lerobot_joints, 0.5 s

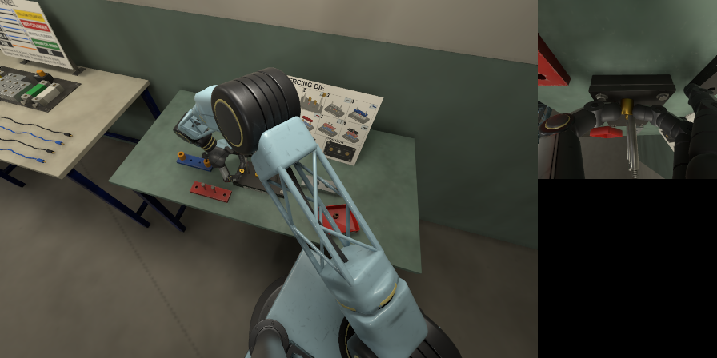R joints -67 56 8 80 -28 77 74, 360 600 44, 20 -55 -81, 97 25 7, 14, tips 0 -21 157, 30 95 176, 0 17 159, -30 95 177. Torso joints 486. Camera -3 240 821, 43 27 -86, 53 -85 0
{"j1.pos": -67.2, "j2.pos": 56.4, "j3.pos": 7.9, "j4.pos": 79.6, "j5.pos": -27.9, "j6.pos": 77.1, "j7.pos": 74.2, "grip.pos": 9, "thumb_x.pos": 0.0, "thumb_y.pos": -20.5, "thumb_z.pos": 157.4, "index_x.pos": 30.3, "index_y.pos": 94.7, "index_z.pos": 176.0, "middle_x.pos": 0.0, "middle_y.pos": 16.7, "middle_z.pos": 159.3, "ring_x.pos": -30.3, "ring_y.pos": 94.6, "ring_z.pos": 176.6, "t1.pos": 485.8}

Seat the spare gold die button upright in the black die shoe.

{"j1.pos": -67.1, "j2.pos": 56.4, "j3.pos": 7.9, "j4.pos": 79.6, "j5.pos": -27.8, "j6.pos": 77.0, "j7.pos": 74.2, "grip.pos": 11, "thumb_x.pos": 0.0, "thumb_y.pos": -22.5, "thumb_z.pos": 157.6, "index_x.pos": 30.3, "index_y.pos": 94.3, "index_z.pos": 176.1, "middle_x.pos": 0.0, "middle_y.pos": 17.8, "middle_z.pos": 159.4, "ring_x.pos": -30.3, "ring_y.pos": 94.5, "ring_z.pos": 176.7, "t1.pos": 485.9}
